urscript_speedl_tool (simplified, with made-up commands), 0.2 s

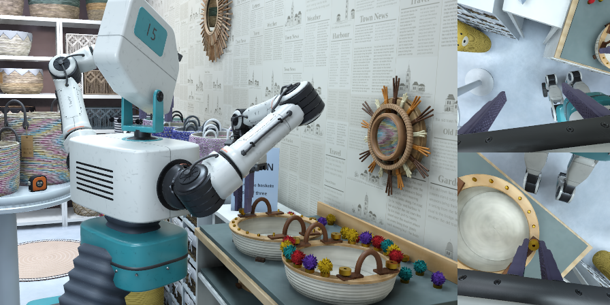R 49 365 1424, 0 100 0, -77 0 63, 23. L -237 118 1625, 0 100 0, 70 0 -71, 128. Base. Camera 1274, 0 14 99, 100 -2 0

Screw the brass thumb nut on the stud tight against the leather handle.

right: speedl(in_tool([0.000, 0.000, 0.000, 0.00, 0.00, 2.15]), a=5)
right: rq_move(255)
left: speedl(in_tool([0.000, 0.000, 0.000, 0.00, 0.00, 0.00]), a=5)
left: rq_move(0)
set_base([0.000, 0.000, 0.00])
